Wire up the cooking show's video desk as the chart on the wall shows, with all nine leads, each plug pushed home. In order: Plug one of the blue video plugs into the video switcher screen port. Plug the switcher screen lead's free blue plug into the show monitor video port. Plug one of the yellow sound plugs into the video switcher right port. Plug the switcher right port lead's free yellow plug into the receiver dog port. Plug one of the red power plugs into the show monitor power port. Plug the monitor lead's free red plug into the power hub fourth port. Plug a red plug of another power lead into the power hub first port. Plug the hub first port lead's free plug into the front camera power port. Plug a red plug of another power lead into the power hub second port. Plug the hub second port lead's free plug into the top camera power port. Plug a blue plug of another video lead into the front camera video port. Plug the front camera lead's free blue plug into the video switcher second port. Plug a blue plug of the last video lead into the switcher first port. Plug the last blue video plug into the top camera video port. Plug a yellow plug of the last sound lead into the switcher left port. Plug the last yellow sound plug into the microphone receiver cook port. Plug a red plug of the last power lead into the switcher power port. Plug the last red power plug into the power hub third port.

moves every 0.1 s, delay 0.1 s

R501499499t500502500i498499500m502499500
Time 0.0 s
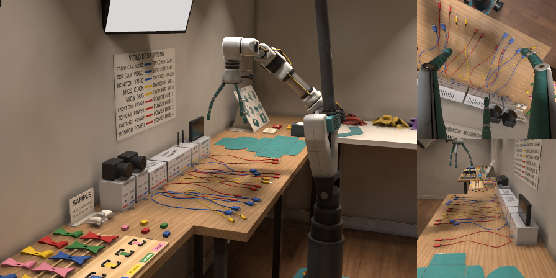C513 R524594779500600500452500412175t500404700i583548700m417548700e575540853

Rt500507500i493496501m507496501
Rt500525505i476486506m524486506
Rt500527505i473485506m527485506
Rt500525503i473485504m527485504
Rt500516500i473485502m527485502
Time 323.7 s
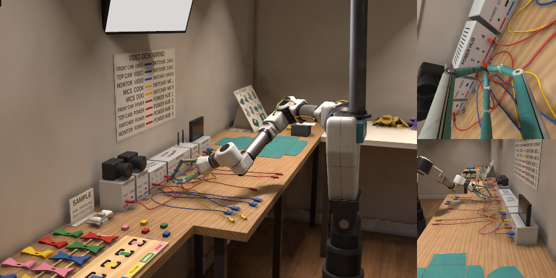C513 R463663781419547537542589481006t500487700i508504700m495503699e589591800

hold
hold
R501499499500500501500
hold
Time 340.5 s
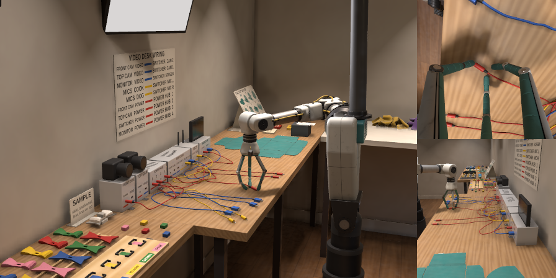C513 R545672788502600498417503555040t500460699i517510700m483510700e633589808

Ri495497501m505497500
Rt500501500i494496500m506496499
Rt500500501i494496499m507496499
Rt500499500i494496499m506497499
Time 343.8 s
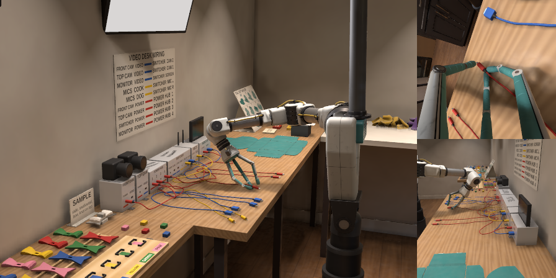C513 R547672787555577467434564539020t500465701i506503700m494504699e596593802

Rt500507500
Rt500507500
Rt500507500
Rt500508499
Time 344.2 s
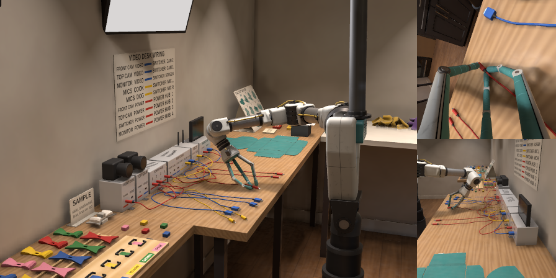C513 R547672787555577467434564539013t500475701i506503700m494504699e596593802

Rt500508499
Rt500508499
Rt500507499i499499500
Rt500508499i499498500m501498501
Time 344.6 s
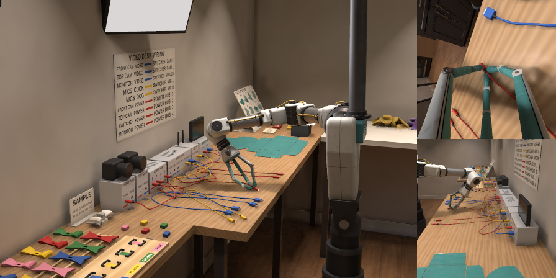C513 R547672787555577467434564539008t500484700i506504700m494504699e596593802

Ri498496499m501496500
Ri497494498m502494499
Ri496493497m503493497
R500493499501499500500i495492497m504493497
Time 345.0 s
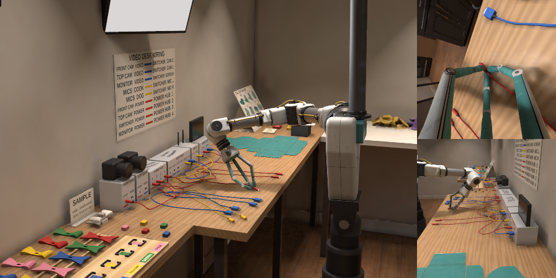C513 R547671787555577467434564539007t500486701i507504700m493504701e596593802

R499484498501497501500e497487500
R492471493502486504500e490472498
R481459485503470508500e478454493
R470457476503454510500e467445486
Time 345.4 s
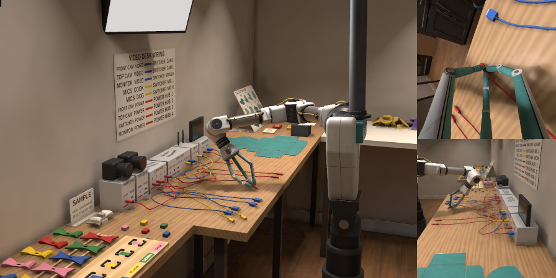C513 R546668787556577470432563537007t500485701i506502700m493502700e595589802

R462463471502445511500e457440478
R457473468501441509500e454447472
R454480466500440506500e456461470
R450485464500440504500e455478469
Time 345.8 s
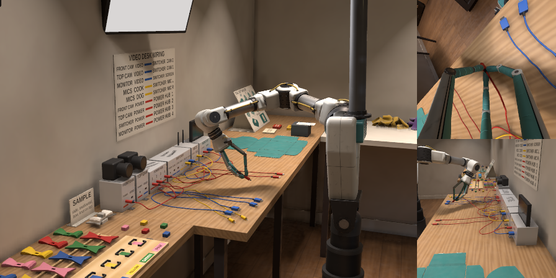C513 R535657781554584503416554494007t500485701i506502700m493502700e583571796

R446490462500439501500e456489468
R443493461501439499500e457496467
R442495459503439498500e458497465
R441497459505439498500e464497467
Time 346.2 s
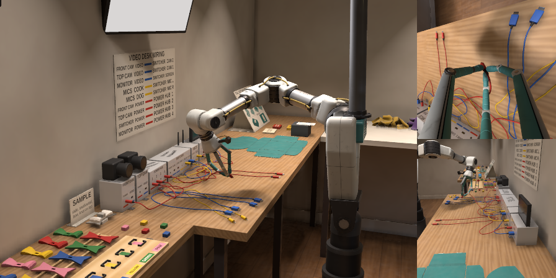C513 R516653772538586535437552442006t500485701i506502700m493502700e568565786

R440498459507439498500
R440501460509439498500
R440504462511440499500
R440506466514440502500
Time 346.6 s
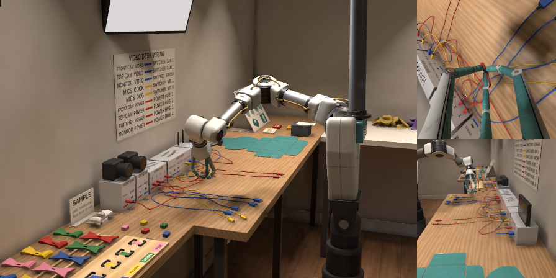C513 R495653761508582557488558419007t500485701i506502700m493502700e557564775

R441508469515441505500
R442511473517442509500
R443515477517442513500e509530518
R445521482517446516500e518554530
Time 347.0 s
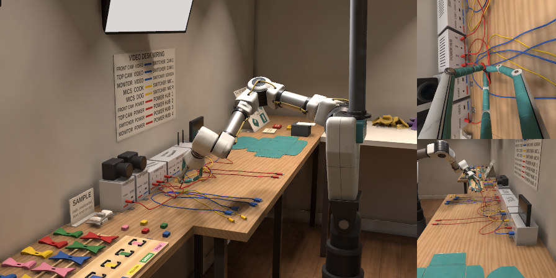C513 R472654751465571561535570438007t500485701i506502700m493502700e553566770

R449528488515451519500e527575537
R459530494513462519500e529578532
R471529499509475516500e524566521
R483522502506486511500
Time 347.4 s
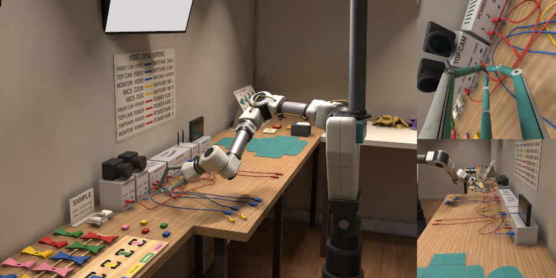C513 R452661745425552540545586475006t500485701i506502700m493502700e558584779

R492513502
R497505501501497503500
hold
hold
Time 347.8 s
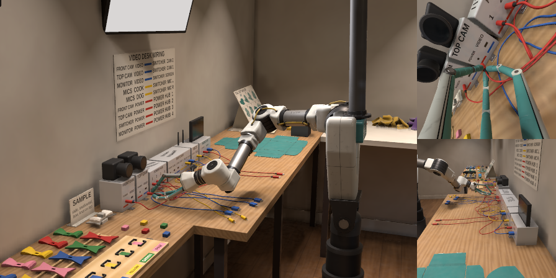C513 R447666745416543533540591485006t500485701i506502700m493502700e562595781

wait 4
R500498499
hold
hold
R496499502501500504500
